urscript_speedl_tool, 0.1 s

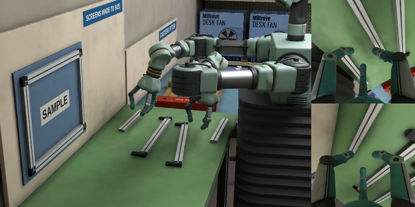R -61 657 1869, -33 94 -5, 91 30 -29, 51, tips 0 -34 146, 29 17 146, -29 16 147. L 167 660 1740, -19 97 13, -96 -22 19, 51, tips 0 34 146, 29 -17 147, -29 -17 147. Base. Camera 1581, 0 32 95, 100 0 0

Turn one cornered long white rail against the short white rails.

speedl(in_tool([-0.075, 0.062, -0.039, 0.00, 0.00, 0.00]), a=5) # right
rq_move(162) # right
set_thumb([0.000, 0.000, 0.000]) # right
set_index([0.000, 0.000, 0.000]) # right
set_middle([0.000, 0.000, 0.000]) # right
speedl(in_tool([0.144, 0.108, 0.066, -0.10, 0.08, -0.14]), a=5) # left
rq_move(162) # left
set_thumb([0.000, 0.000, 0.000]) # left
set_index([0.000, 0.000, 0.000]) # left
set_middle([0.000, 0.000, 0.000]) # left
set_base([0.000, 0.000, 0.00])
